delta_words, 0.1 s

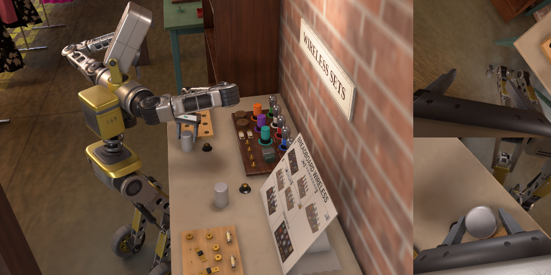R -177 1157 1637, -14 94 -31, -91 0 42, 71. L -462 1024 2070, 0 100 0, 63 0 -78, 110. Base. Camera 1216, -4 58 82, 100 7 0

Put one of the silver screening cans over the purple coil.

R right 0 close 23 B500500500
